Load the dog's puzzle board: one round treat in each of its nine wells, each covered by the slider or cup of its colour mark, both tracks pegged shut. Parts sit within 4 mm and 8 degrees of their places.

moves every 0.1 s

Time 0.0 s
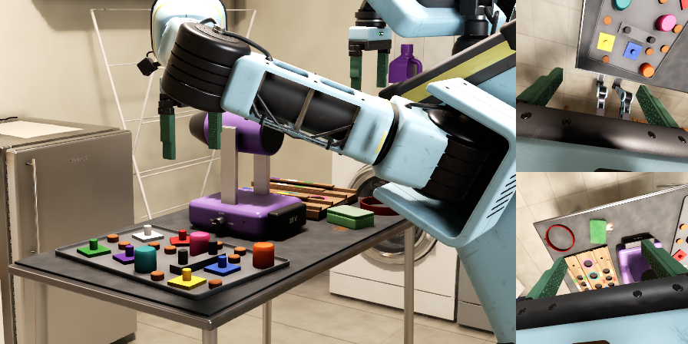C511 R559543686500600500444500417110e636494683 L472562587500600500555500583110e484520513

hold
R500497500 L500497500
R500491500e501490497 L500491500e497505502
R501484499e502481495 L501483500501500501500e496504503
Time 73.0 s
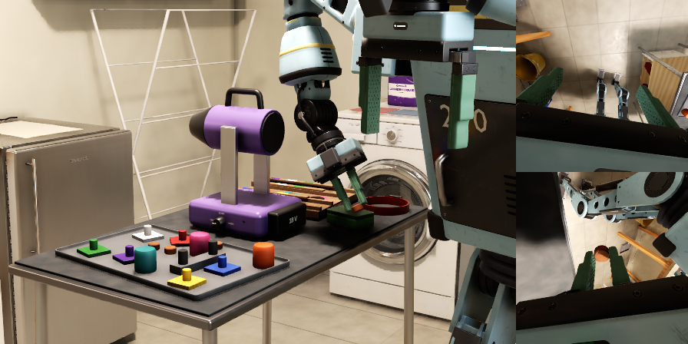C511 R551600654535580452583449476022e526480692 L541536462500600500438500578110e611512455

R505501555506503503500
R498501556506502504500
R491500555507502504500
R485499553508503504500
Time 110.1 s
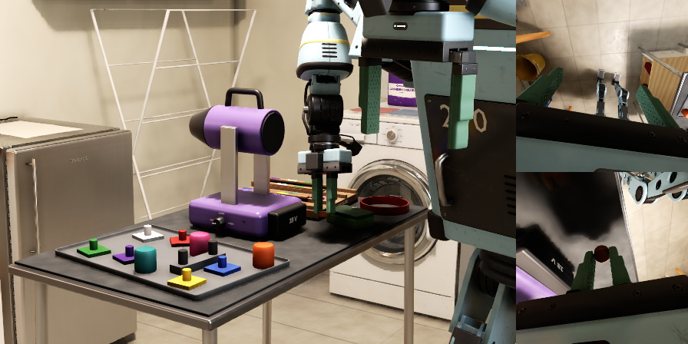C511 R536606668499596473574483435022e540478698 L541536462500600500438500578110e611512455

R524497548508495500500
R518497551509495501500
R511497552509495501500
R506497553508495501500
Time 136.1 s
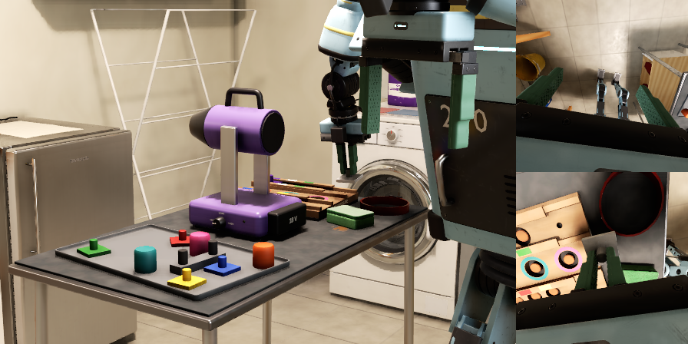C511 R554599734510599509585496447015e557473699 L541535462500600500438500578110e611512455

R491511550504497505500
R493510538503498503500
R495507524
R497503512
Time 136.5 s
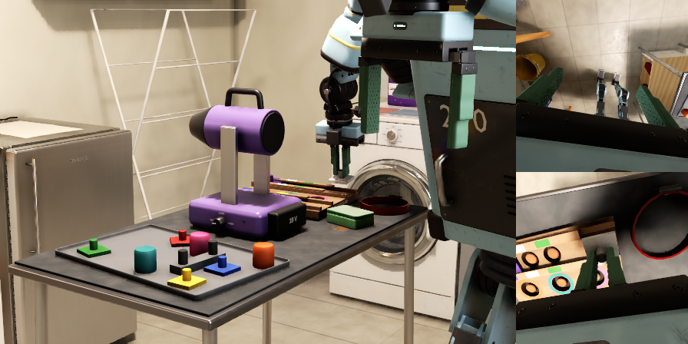C511 R551603748506599512586501449015e564482705 L541535462500600500438500578110e611512455

hold
hold
hold
R499509500e500507503
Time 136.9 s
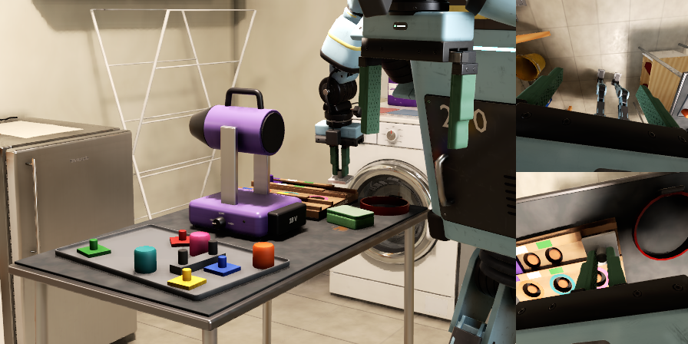C511 R551603749506599512586501449015e564482706 L541536462500600500438500578110e611512455

R499517500e498513506
R499516499
R500510499
R500505498
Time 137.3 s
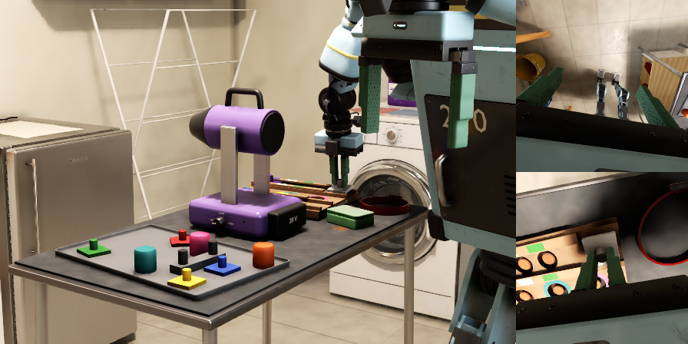C511 R551609748506599512586501449015e563487708 L541535462500600500438500578110e611512455

R499502498
R499501499497500501500
R499502499495500503500
R500503500493500504500
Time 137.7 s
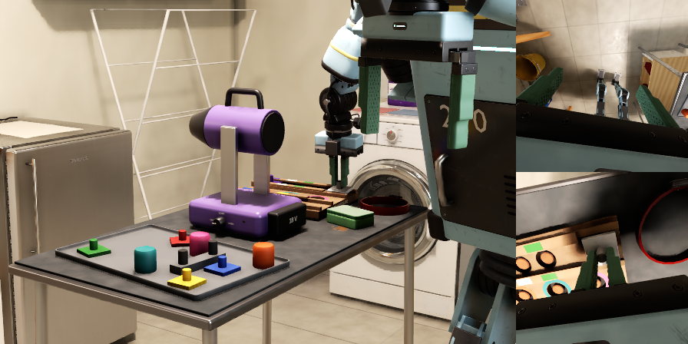C511 R551610748503600508586501449015e566489709 L541535462500600500438500578110e611512455

R500504500493500504500
R501504500495500504500
R501504500497500503500
hold
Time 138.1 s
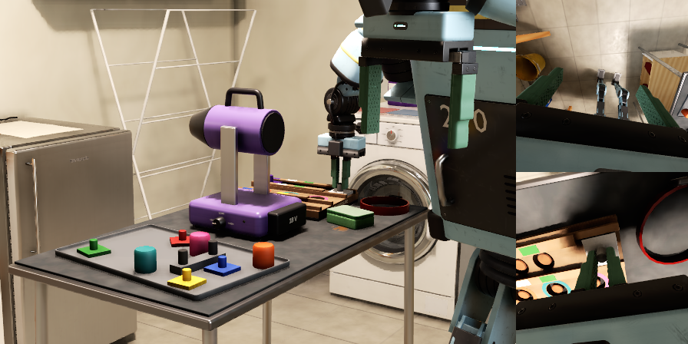C511 R551611748498600500586502449015e575493710 L541535462500600500438500578110e611512455

hold
hold
R500500500500500500510
R500500500499500500506
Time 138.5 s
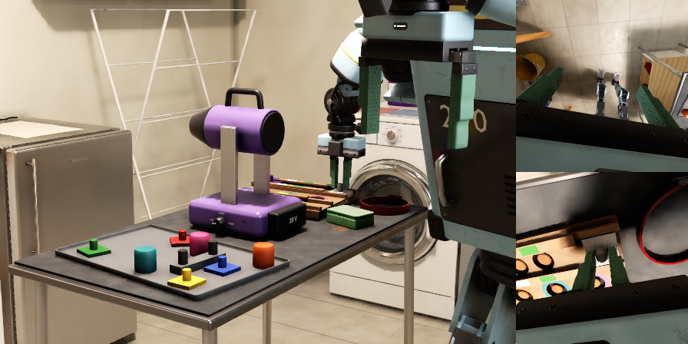C511 R551612748499600500586501449025e575494710 L541536462500600500438500578110e611512455

hold
hold
R496500503
R489500507
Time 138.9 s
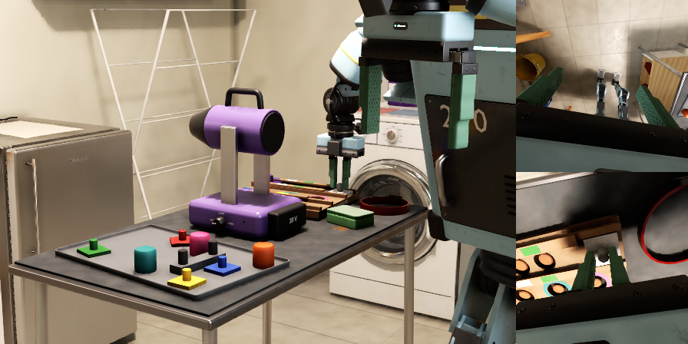C511 R550611749498600500586501449021e575494710 L541536462500600500438500578110e611512455

R479500513
R469500519
R462500523
R460500523e476521505
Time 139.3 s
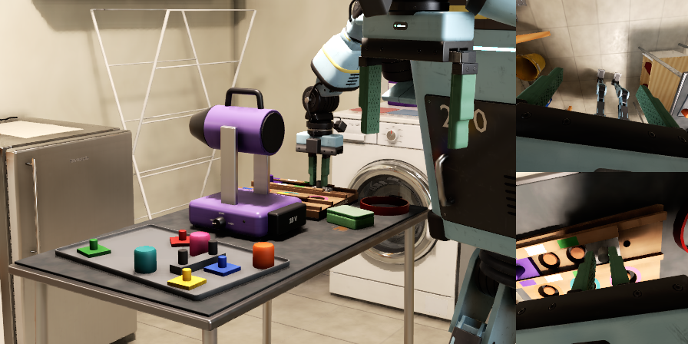C511 R536611757499600499586501449021e567500712 L541536462500600500438500578110e611512455

R461500524e475523504
R461499524501500500500e473526503
R465499521e475524501
R474500515
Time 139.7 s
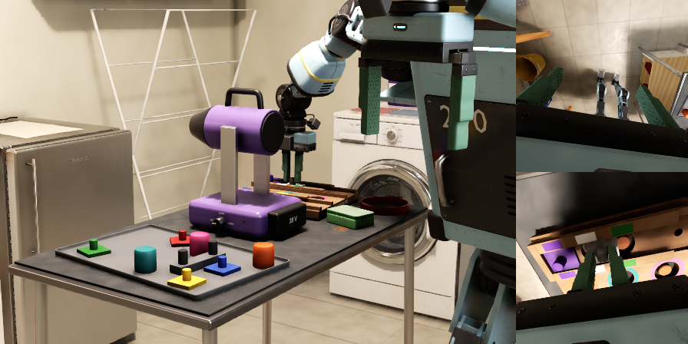C511 R520611766499600499586501449021e556511713 L541536462500600500438500578110e611512455

R485500509
R494500504
hold
hold
hold
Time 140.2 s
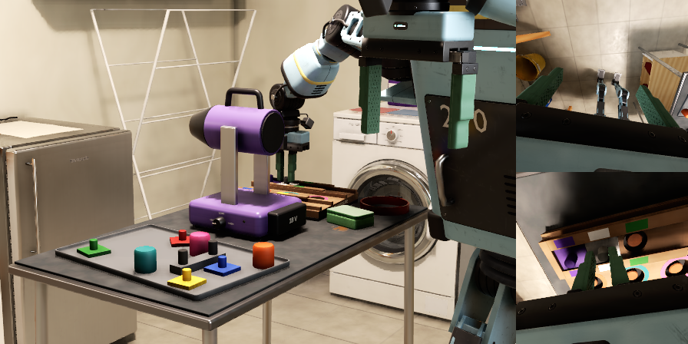C511 R518611767499600500586501449021e552514713 L541535462500600500438500578110e611512455

R501492501
R502484498
R509484485
R516487470500501501509
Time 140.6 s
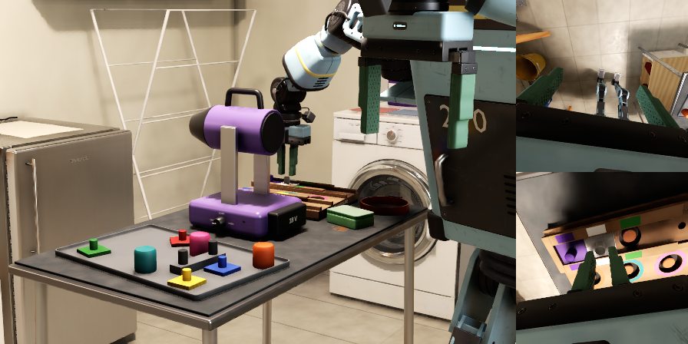C511 R519606765499600500586501449021e555507713 L541535462500600500438500578110e611512455

R521492460501502502500
R523497455e520462491
R523500452500502501500e514466490
R522501451500502500500e505470489
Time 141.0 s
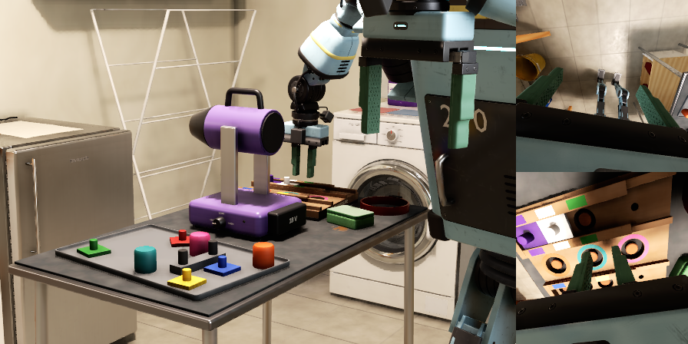C511 R529604747496600502585504447030e562489709 L541535462500600500438500578110e611512455

R521501450499502498500
R520501450498502497500
R518502449498503496500
R517502449497503496500
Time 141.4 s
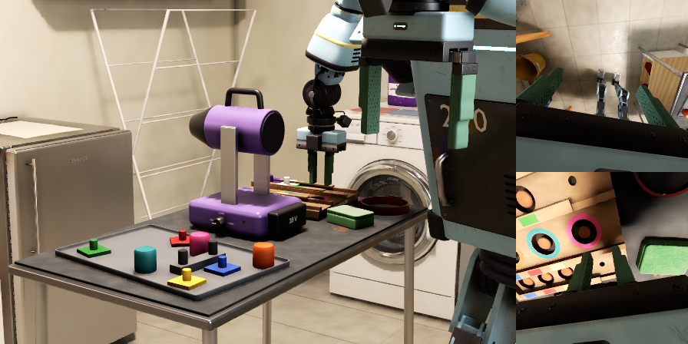C511 R538604725500600501583500444030e557478703 L541536462500600500438500578110e611512455

R515503447497503495500
R512503447497503494500
R507503446497503494500
R503504446497503495500
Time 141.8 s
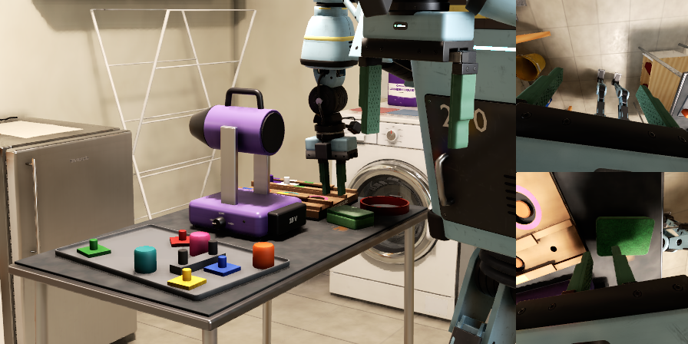C511 R543606702508600497580492440030e540474696 L541535462500600500438500578110e611512455

R498505446496503495500
R493505447496504496500
R488505448497504497500
R483505449498503497500
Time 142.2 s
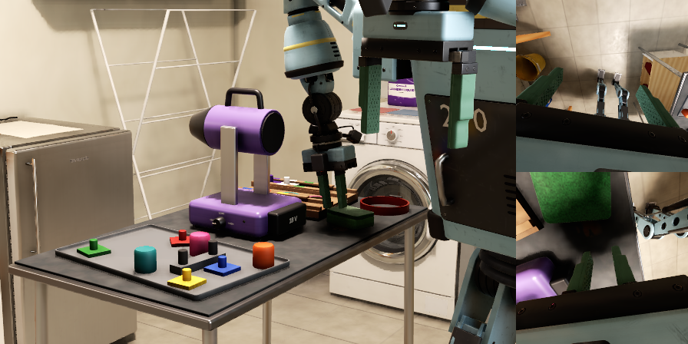C511 R541608679514599492576484437030e520478686 L541535462500600500438500578110e611512455

R477504452498503498500
R472503453498503499500
R467501456498503500500
R464500460499503500500
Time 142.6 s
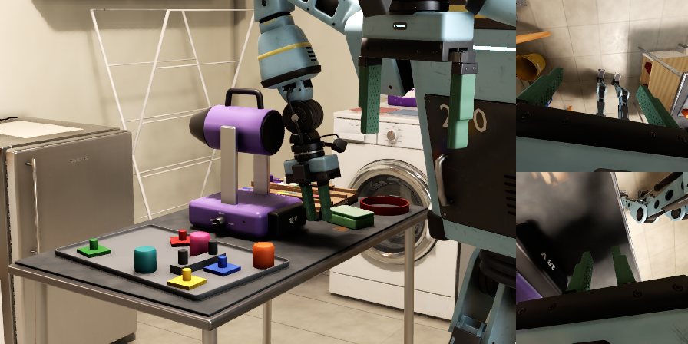C511 R530609659517598490572481434030e506480672 L541535462500600500438500578110e611512455

R459499463499503501500
R456497466499503501500
R453495472500503502500
R452494477500503502500
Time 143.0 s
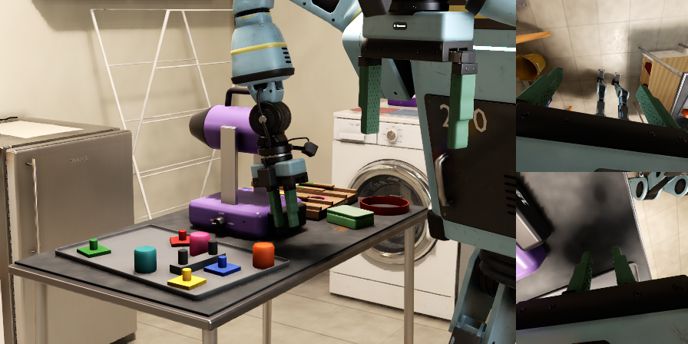C511 R512608644515598489569482430030e499477656 L541535462500600500438500578110e611512455

R450494481500502502500e497492479
R448493484501502503500e497495479
R448493488501502503500e496499481
R447494491501502503500e495501483
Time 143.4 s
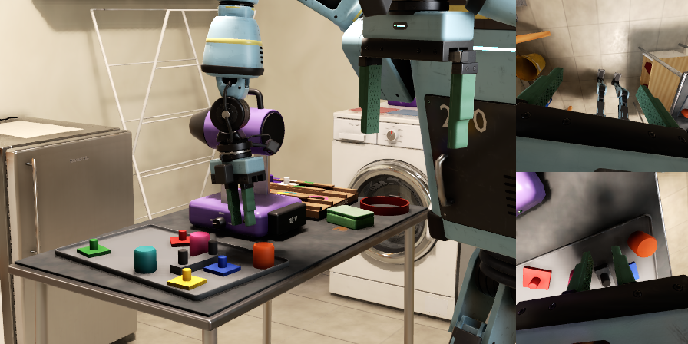C511 R490605636511599489568485428030e498475646 L541535462500600500438500578110e611512455

R446496494502502503500e494504485
R446496496502501504500e493509490
R445498498502501504500e492513497
R445500501501501504500
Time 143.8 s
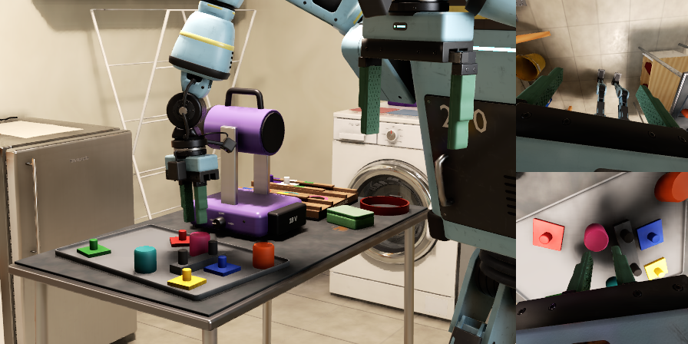C511 R466603633506599492567490426030e495479642 L541536462500600500438500578110e611512455

R446502503501501505500e490520503
R446503504501501506500
R445504505501502506500
R446505506500501506500
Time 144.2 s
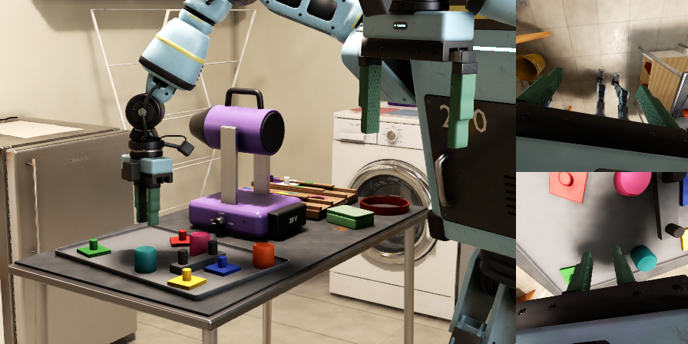C511 R443604634499600493566495425030e490489642 L541535462500600500438500578110e611512455

R447505507500501507500
R450505508499501506500
R459504507499501505500
R472503505
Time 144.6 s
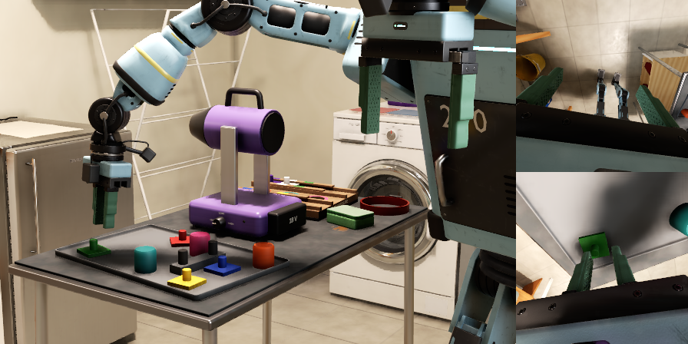C511 R422606636491599492565499424030e486503642 L541536462500600500438500578110e611512455

R487502502
R496501500
hold
hold
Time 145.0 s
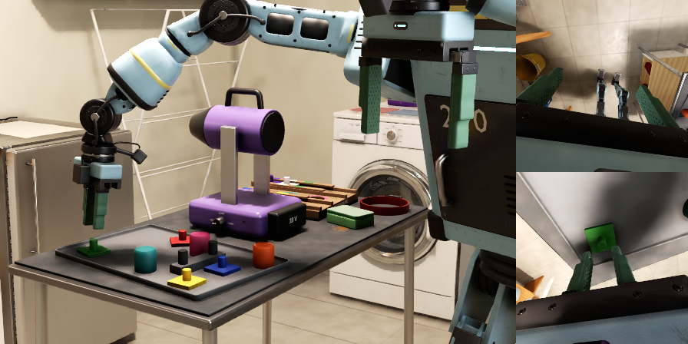C511 R419607637491599492565500424030e485506641 L541535462500600500438500578110e611512455

R500508500
R500517500
R500520500
R499516500499500501500
